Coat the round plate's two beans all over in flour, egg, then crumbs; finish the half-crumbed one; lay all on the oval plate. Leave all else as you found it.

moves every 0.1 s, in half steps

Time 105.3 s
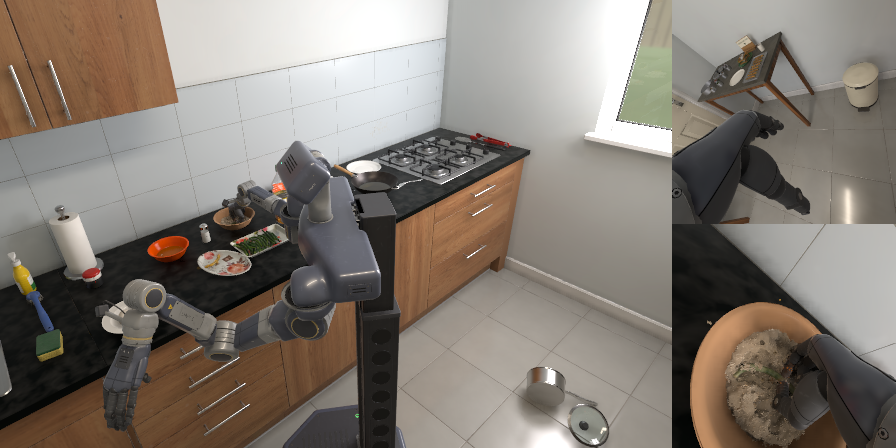C530 R371744687500600500431500573000t518535606i519554609m507545564r490542558l478541552e450701618 L375697407498600502525499597096t515512623i521394624m504394625r487393622l472396602e412710462

hold
hold
Rt500505498i500496497
Rt500502499i500499498m500500502r500499501l501500502
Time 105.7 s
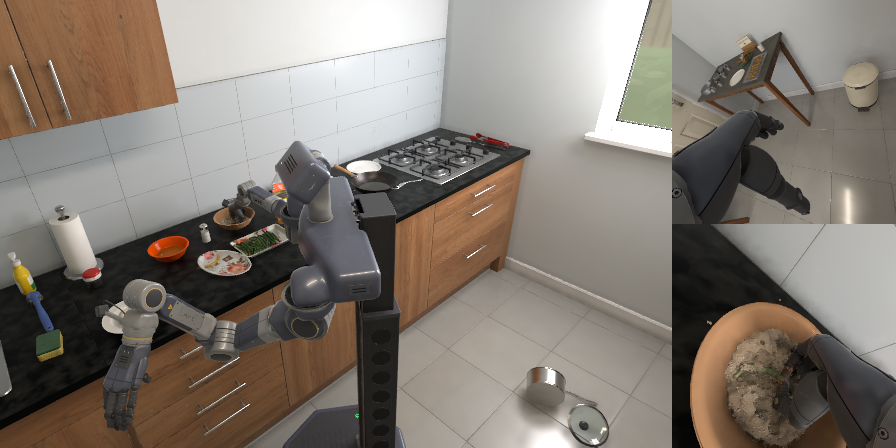C530 R371744687500600500431500573000t518536606i519554608m507545564r490542558l478541552e449701618 L375697407498600502525499597096t515512623i521394624m504394625r487393622l472396602e412710462

Rt500497501i499505499m499500506r501498503l501499504
Rt500494501i499509499m499499508r500498507l501498506
Rt500493502i499509500
Rt500496500m500499504l500499504
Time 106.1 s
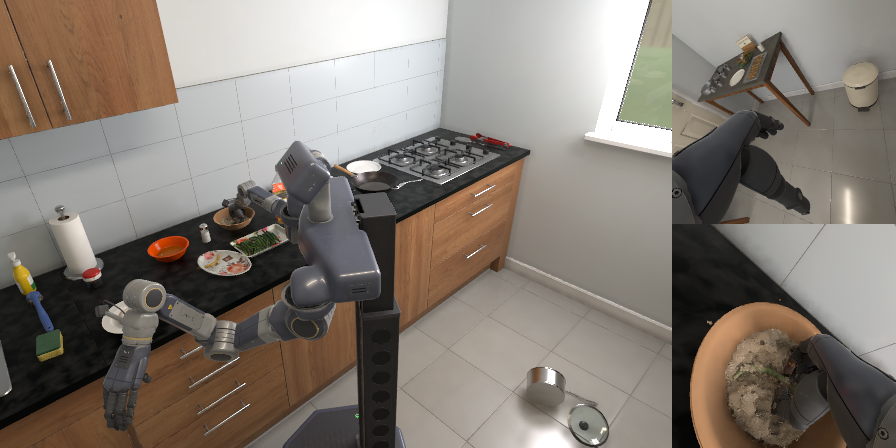C530 R371745687500600500431500573009t518530607i518563607m506544572r490540564l479539558e449701618 L375697407498600502525499597096t515512623i521394624m504394625r487393622l472396602e412710462

Rm500500502r500500502
Rt500500499m500500502r500500502
R500498496
R495494488500498500500e498494502
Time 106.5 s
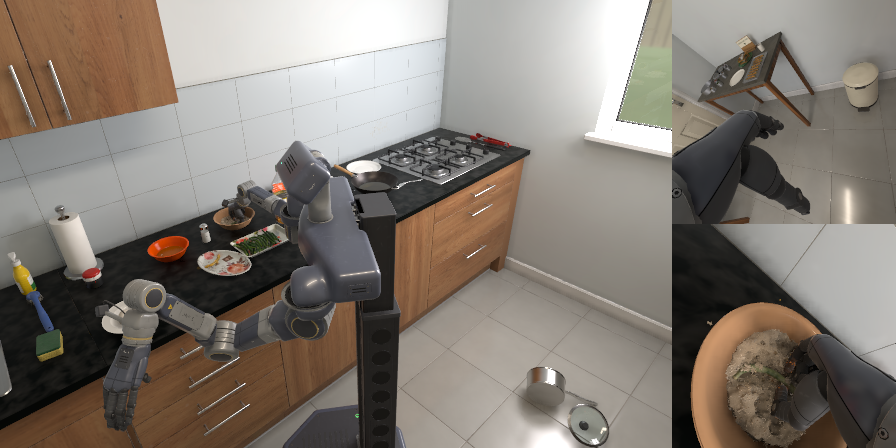C530 R371745686500600500431500573010t518530607i518565608m506543574r490540566l478539559e449701618 L375697407498600502525499597096t515512623i521394624m504394625r487393622l472396602e412710462

R489492481500494500500e498494502
R487494481500488500500
R489500483500482500500
R493500486500482500500
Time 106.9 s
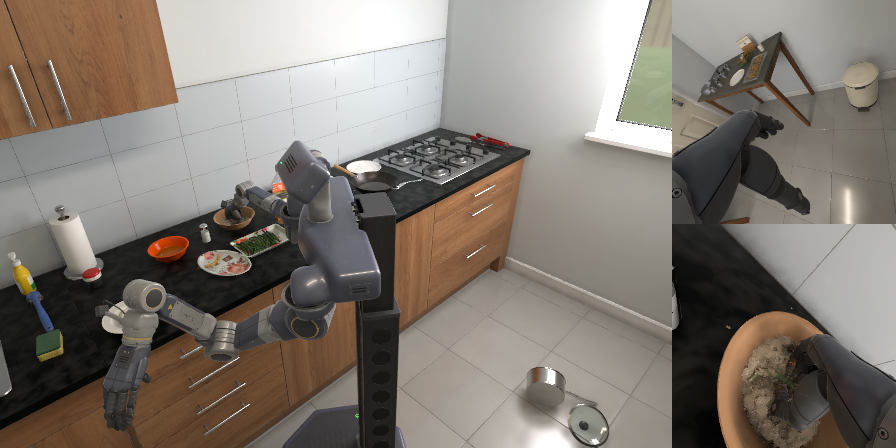C530 R368744683500600500424500565010t518530607i518565608m506543574r490540566l478539560e449700618 L375697407498600502525499597096t515512623i521394624m504394625r487393622l472396602e412710462

R495500490500486502500
R498500494500492502500
hold
hold
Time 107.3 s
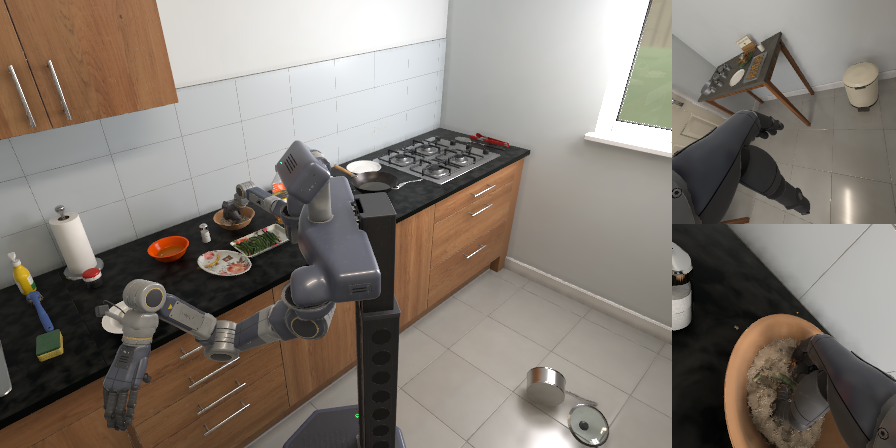C530 R367744682500600500421499561010t518530607i518565608m506543574r490540566l478539560e449701618 L375697407498600502525499597096t515512623i521394624m504394625r487393622l472396602e412710462

hold
hold
hold
hold
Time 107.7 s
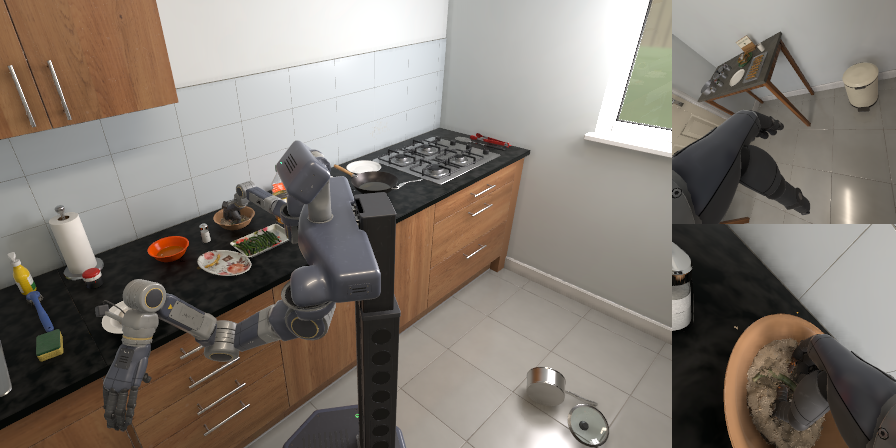C530 R367744682500600500421499561010t518530607i518565608m506543574r490540566l478539560e449701618 L375697407498600502525499597096t515512623i521394624m504394625r487393622l472396602e412710462

hold
Rt500505500i500495500
hold
hold
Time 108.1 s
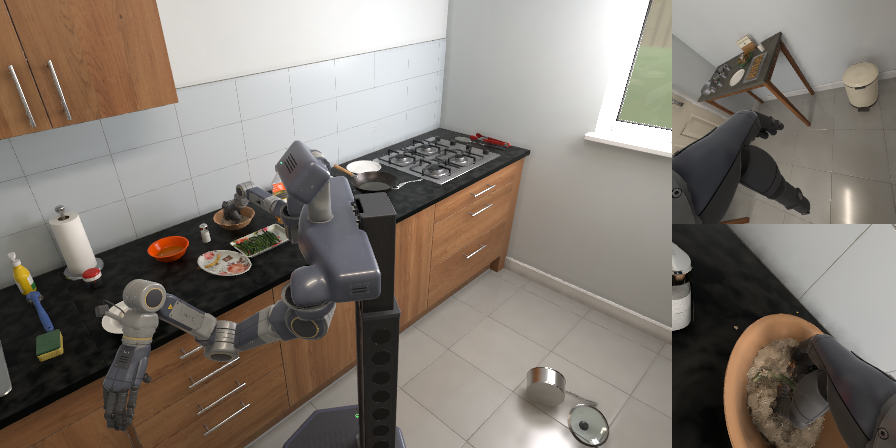C530 R367744682500600500421499561004t517534607i518561608m506543574r490540566l478539560e449701618 L375697407498600502525499597096t515512623i521394624m504394625r487393622l472396602e412710462

Ri501495500
Rt500501500i501495500
Rt500501500i501495500
Rt500502500i500495500
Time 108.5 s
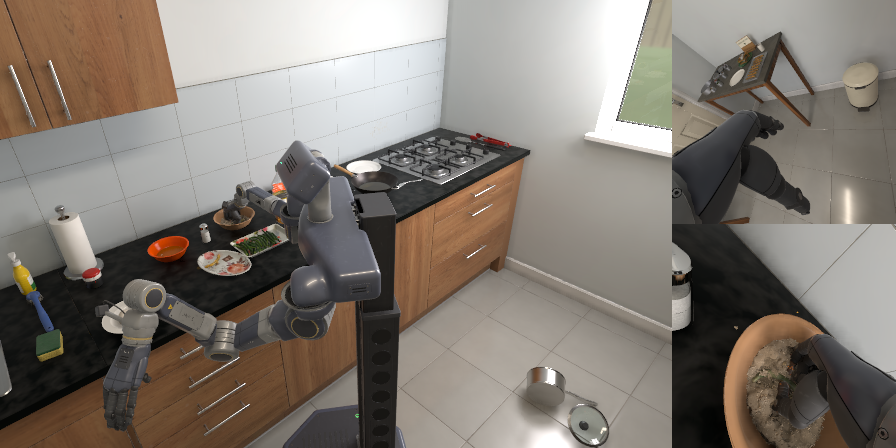C530 R367744682500600500421499561000t517535607i519557608m506543574r490540566l478539560e449701618 L375697407498600502525499597096t515512623i521394624m504394625r487393622l472396602e412710462

Rt500499499i500499499
Rt500502498i500496498m500500498r500500499l500500499
Rt501504497i501495497m500500497r500500497l501500497
R498498500500504500500m500500497
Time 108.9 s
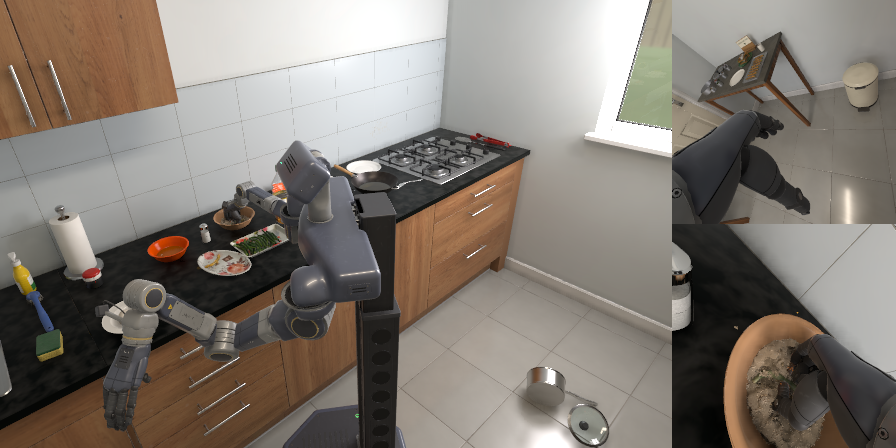C530 R367745682500600500421500562000t518535606i519555608m506543572r490540564l479539558e449701618 L375697407498600502525499597096t515512623i521394624m504394625r487393622l472396602e412710462

R488498505500512500500m500500497r500500497
R481498509500518500500t500504499m500500497r500500497l501501497
R477498509500520500500m500500497
R484498507500516500500m500500497r500500497
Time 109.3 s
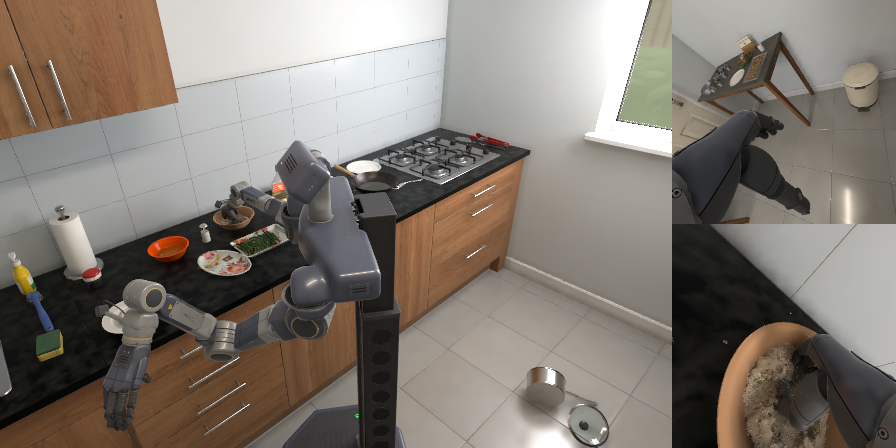C530 R362744684500600500430500571000t517535606i519555608m506543569r490540561l479540555e443698618 L375697407498600502525499597096t515512623i521394624m504394625r487393622l472396602e412710462

R498498498m500500497r500501497l500501498
R512498493
R521498489m500501497
R527496484
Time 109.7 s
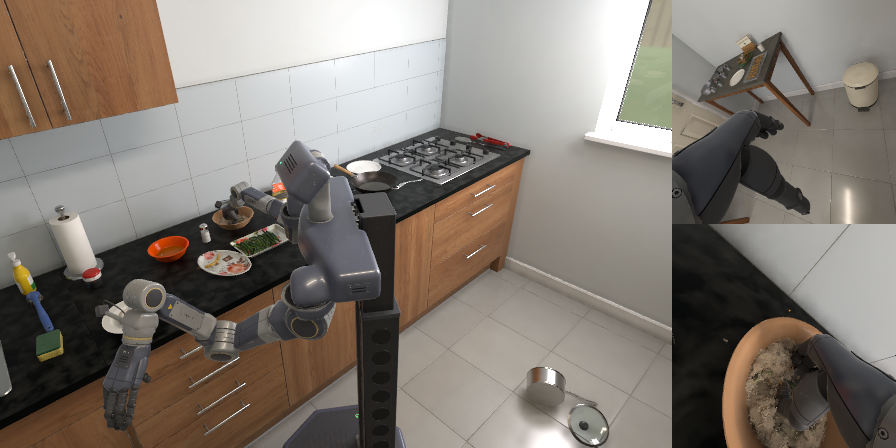C530 R365744683500600500431500573000t517535606i519555608m506544565r490541559l479541553e445700618 L375697408498600502525499597096t515512623i521394624m504394625r487393622l472396602e412710462

R529496482r500501499l500501499
R529498480
R527496482
R523496485e524506503
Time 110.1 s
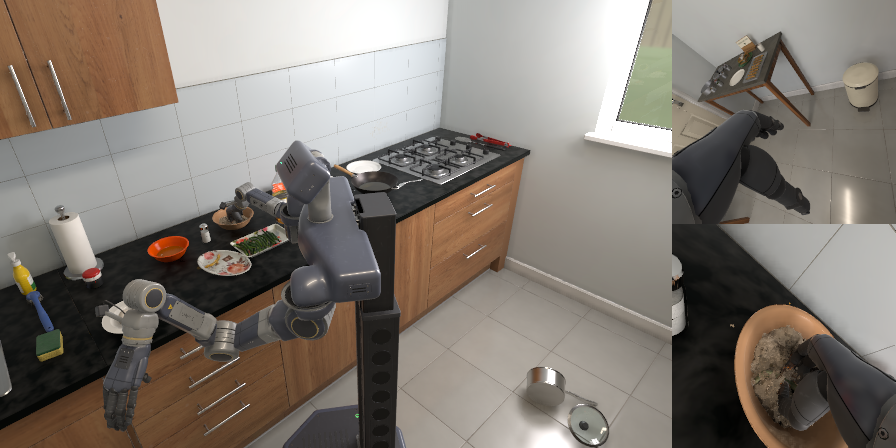C530 R370744679500600500431500572000t517535606i519555608m506544564r490542558l478542552e453704618 L375697407498600502525499597096t515512623i521394624m504394625r487393622l472396602e412710462

R515498491
R508498496
R498498496
R492500496
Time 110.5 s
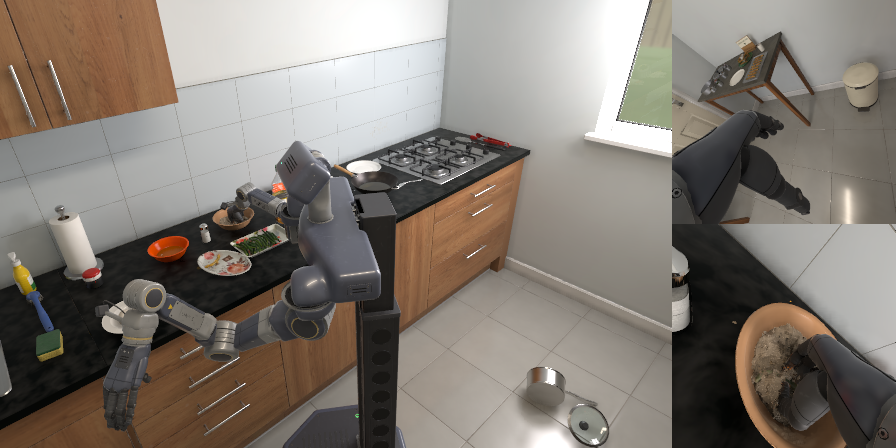C530 R371744678500600500431500572000t517535606i519555608m506544564r490542558l478542552e455704618 L375697407498600502525499597096t515512623i521394624m504394625r487393622l472396602e412710462

R488500499
R490490499
R496474498
R502452498
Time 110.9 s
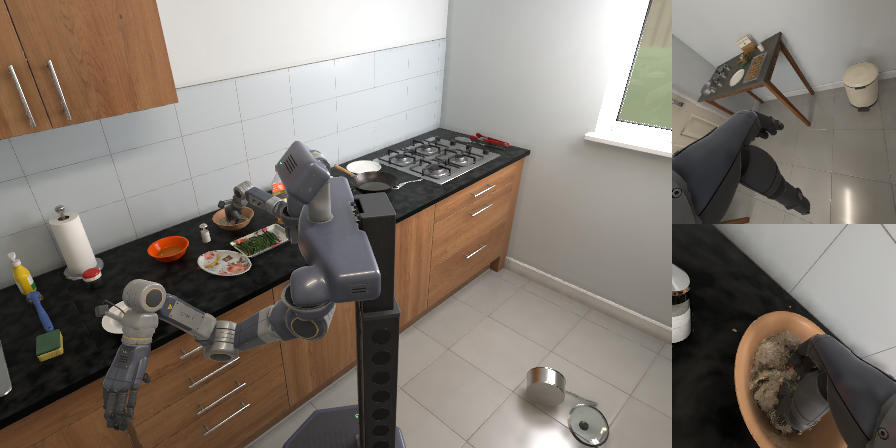C530 R369741678500600500431500572000t517535606i519555608m506544564r490542558l478542552e453703618 L375697408498600502525499597096t515512623i521394624m504394625r487393622l472396602e412710462

R504430498502502500500
R497414490504502504500
R487408479511500509500e507472512
R476408467517498513500
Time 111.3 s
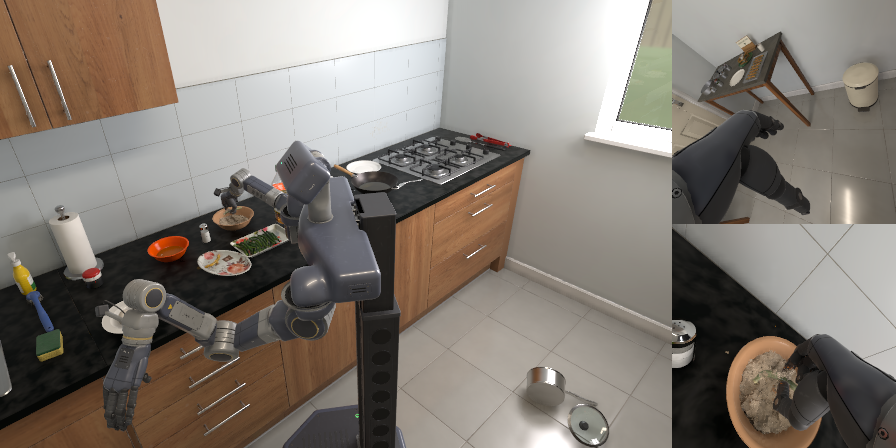C530 R366723676495600506432492573000t517535606i519555608m506544564r490542558l478542552e454697620 L375697407498600502525499597096t515512623i521394624m504394625r487393622l472396602e412710462

R469410456521498517500
R463414448523498521500
R458420442522498525500
R452432437520498525500e492504498
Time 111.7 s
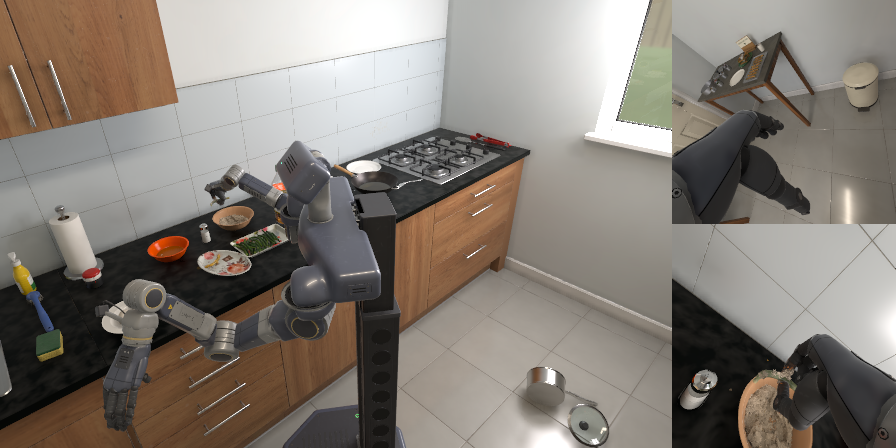C530 R357704665479595522434469569000t517535606i519555608m506544564r490542558l478542552e455697620 L375697407498600502525499597096t515512623i521394624m504394625r487393622l472396602e412710462

R444444431519496523500e482504497
R437458426515496521500e467508492
R433476422507496516500e455504491
R431494422498496508500
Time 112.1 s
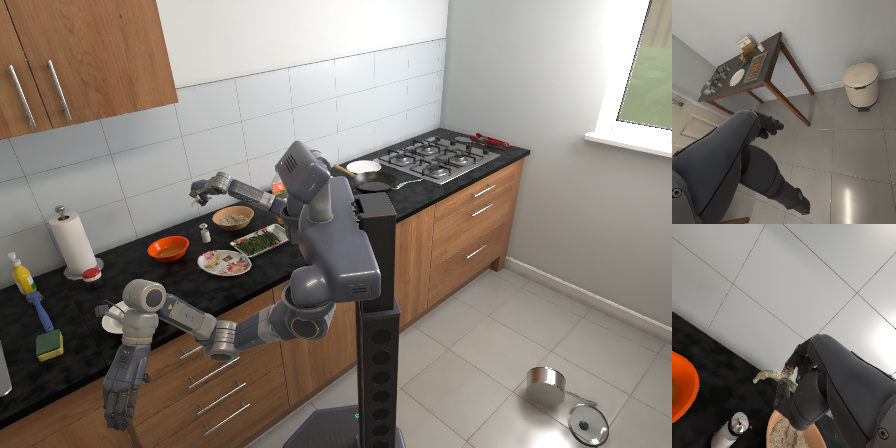C530 R342697649466589529437455563000t517535606i519555608m506544564r490542558l478542552e449698619 L375697407498600502525499597096t515512623i521394624m504394625r487393622l472396602e412710462

R431510424490496499500
R434524428483496489500
R436540432481496481500
R440554439481496477500e422478473
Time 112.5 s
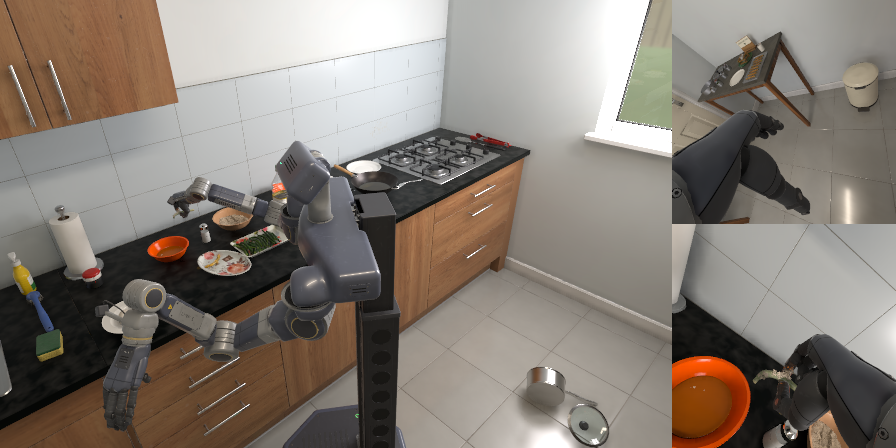C530 R327705634475595517431470566000t517535606i519555608m506544564r490542558l478542552e433696615 L375697407498600502525499597096t515512623i521394624m504394625r487393622l472396602e412710462

R447568447480498475500e428480468
R453574453482498475500e430488462
R457578456484498473500e433490456
R466568464489498477500
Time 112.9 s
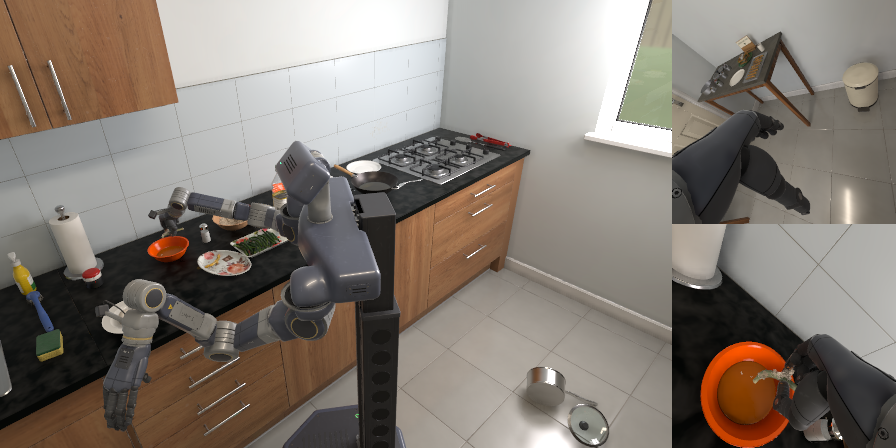C530 R317722623494600503427494568000t517535606i519555608m506544564r490542558l478542552e418692607 L375697408498600502525499597096t515512623i521394624m504394625r487393622l472396602e412710462

R476548473491500485500
R489528483494500492500
R498508492
hold
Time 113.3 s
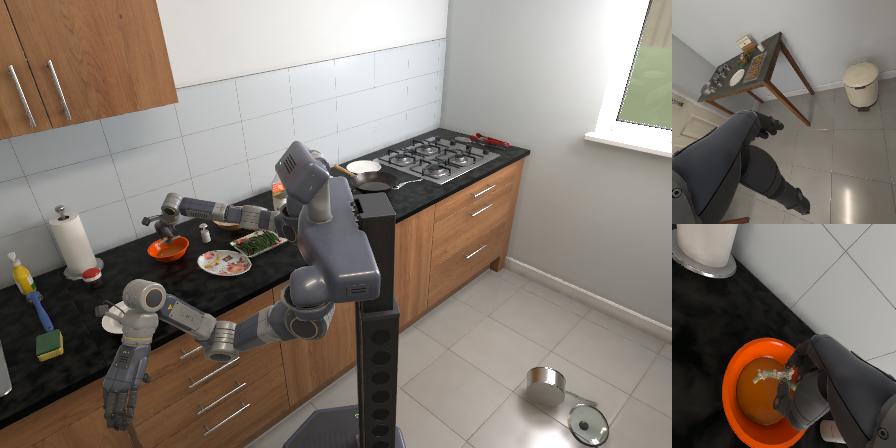C530 R314727620500600500426500568000t517535606i519555608m506544564r490542558l478542552e412692602 L375697407498600502525499597096t515512623i521394624m504394625r487393622l472396602e412710462

hold
hold
hold
hold
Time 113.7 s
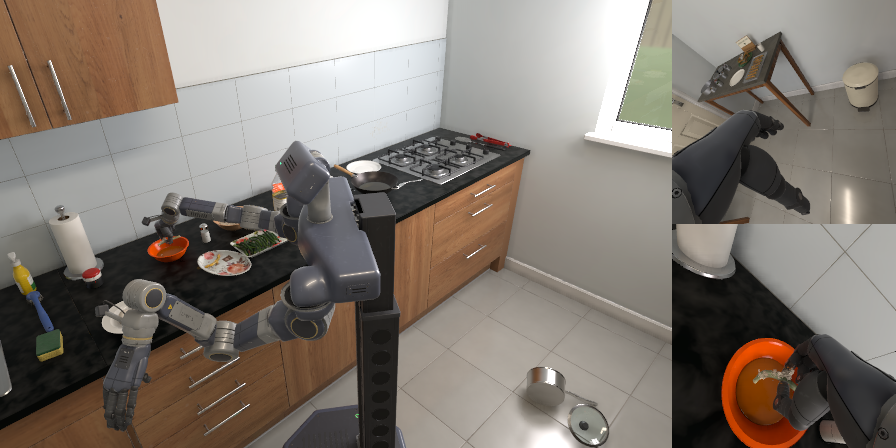C530 R314727620500600500426500568000t517535606i519555608m506544564r490542558l478542552e412692602 L375697407498600502525499597096t515512623i521394624m504394625r487393622l472396602e412710462

hold
hold
hold
hold
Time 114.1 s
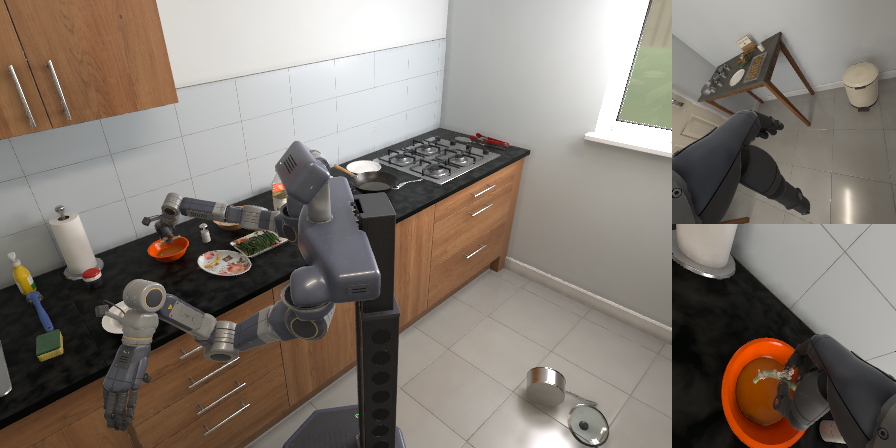C530 R314727620500600500426500568000t517535606i519555608m506544564r490542558l478542552e412692602 L375697407498600502525499597096t515512623i521394624m504394625r487393622l472396602e412710462

hold
hold
hold
hold
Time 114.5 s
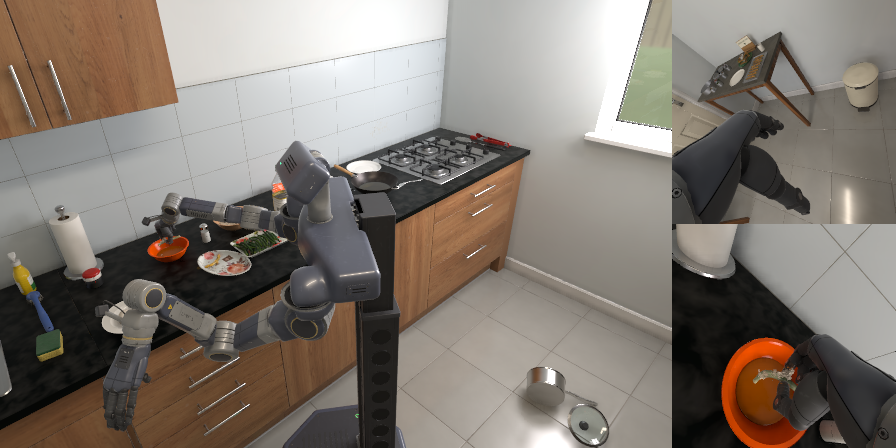C530 R314727620500600500426500568000t517535606i519555608m506544564r490542558l478542552e412692602 L375697407498600502525499597096t515512623i521394624m504394625r487393622l472396602e412710462

hold
hold
hold
hold
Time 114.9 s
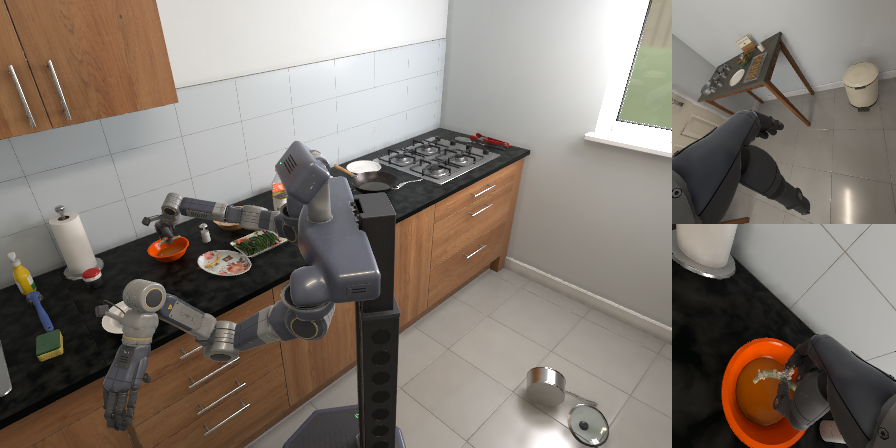C530 R314727620500600500426500568000t517535606i519555608m506544564r490542558l478542552e412692602 L375697407498600502525499597096t515512623i521394624m504394625r487393622l472396602e412710462

hold
hold
hold
hold
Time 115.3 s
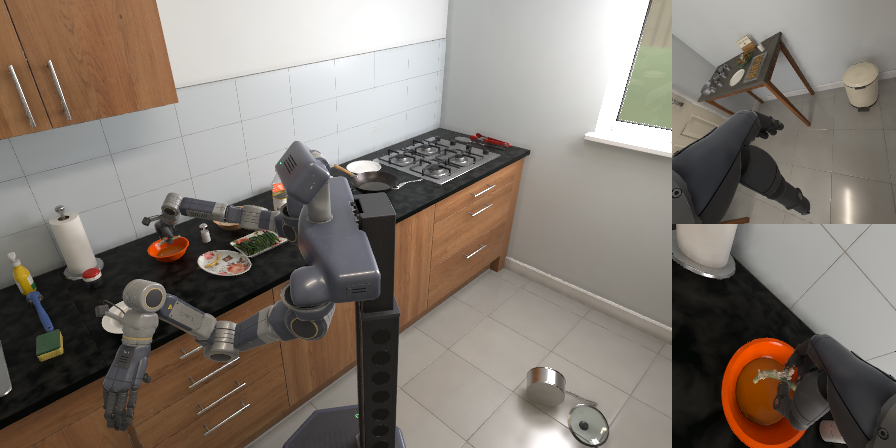C530 R314727620500600500426500568000t517535606i519555608m506544564r490542558l478542552e412692602 L375697407498600502525499597096t515512623i521394624m504394625r487393622l472396602e412710462

hold
hold
hold
hold
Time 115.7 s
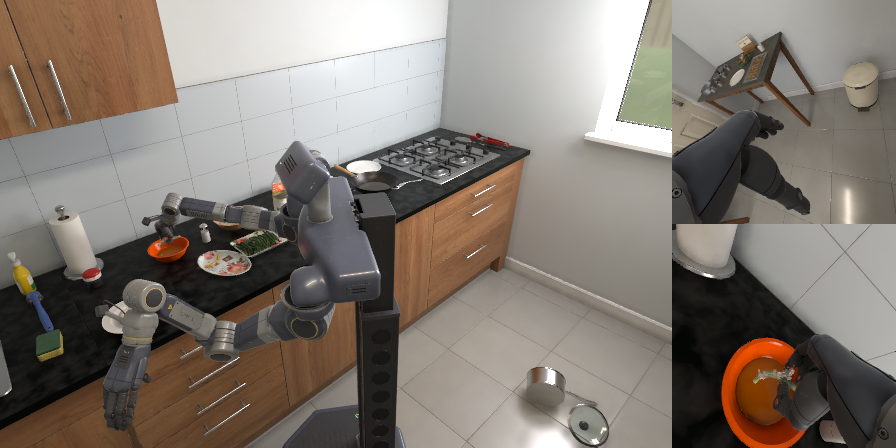C530 R314727620500600500426500568000t517535606i519555608m506544564r490542558l478542552e412692602 L375697407498600502525499597096t515512623i521394624m504394625r487393622l472396602e412710462

hold
hold
hold
hold
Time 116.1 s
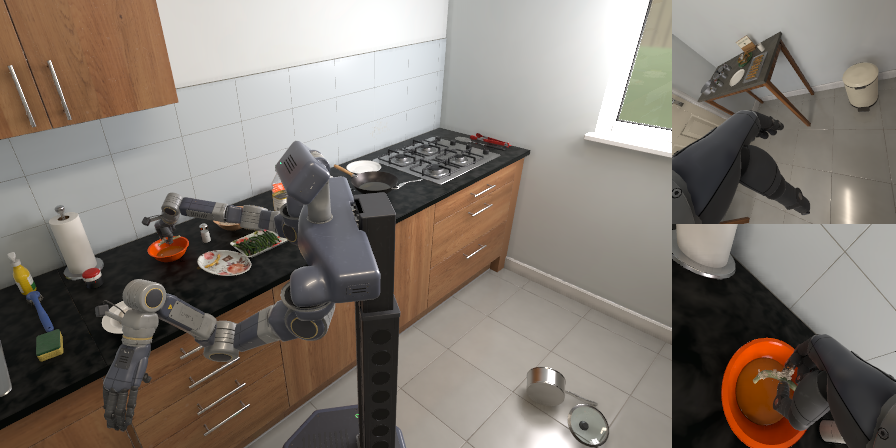C530 R314727620500600500426500568000t517535606i519555608m506544564r490542558l478542552e412692602 L375697407498600502525499597096t515512623i521394624m504394625r487393622l472396602e412710462

hold
hold
hold
hold
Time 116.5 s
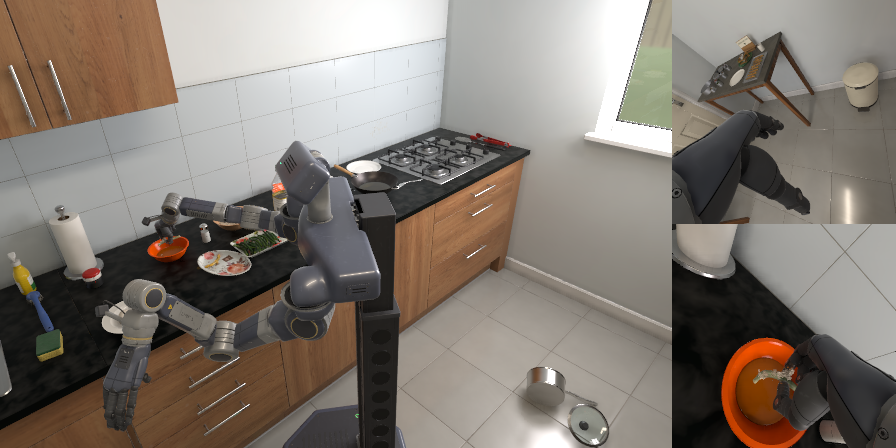C530 R314727620500600500426500568000t517535606i519555608m506544564r490542558l478542552e412692602 L375697407498600502525499597096t515512623i521394624m504394625r487393622l472396602e412710462

hold
hold
hold
hold
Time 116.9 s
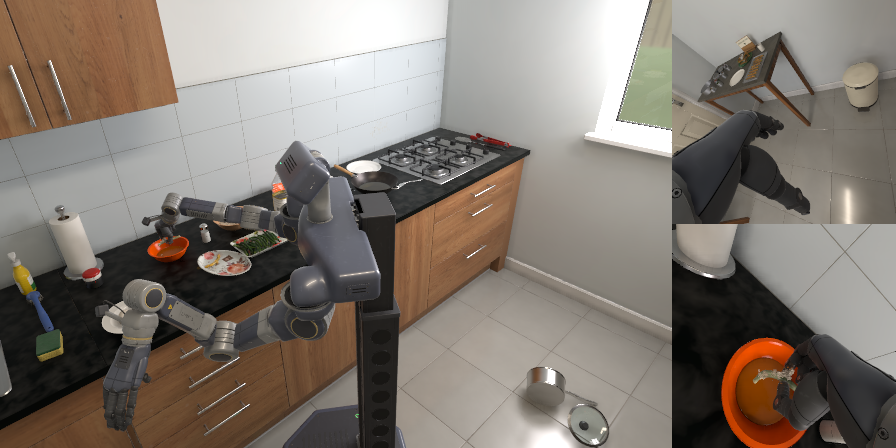C530 R314727620500600500426500568000t517535606i519555608m506544564r490542558l478542552e412692602 L375697407498600502525499597096t515512623i521394624m504394625r487393622l472396602e412710462

hold
hold
hold
hold
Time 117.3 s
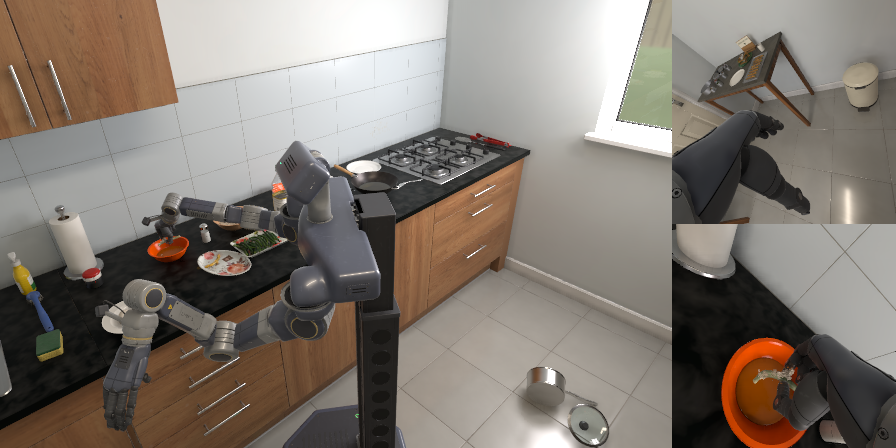C530 R314727620500600500426500568000t517535606i519555608m506544564r490542558l478542552e412692602 L375697407498600502525499597096t515512623i521394624m504394625r487393622l472396602e412710462

hold
hold
hold
hold
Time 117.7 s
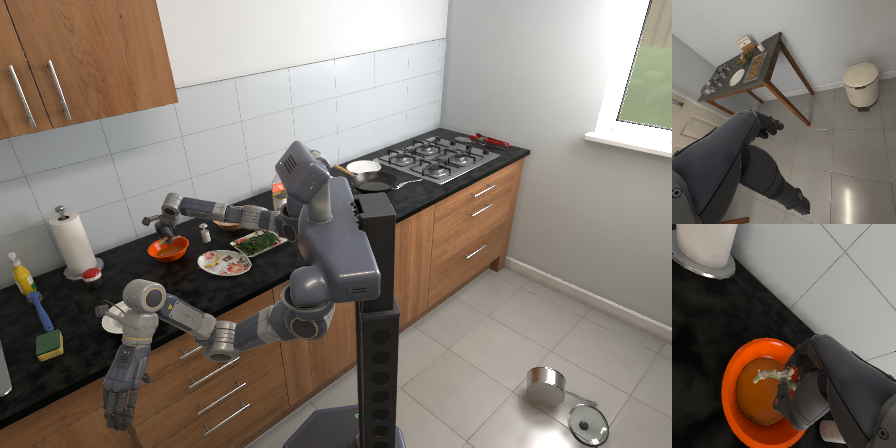C530 R314727620500600500426500568000t517535606i519555608m506544564r490542558l478542552e412692602 L375697407498600502525499597096t515512623i521394624m504394625r487393622l472396602e412710462

hold
hold
hold
hold
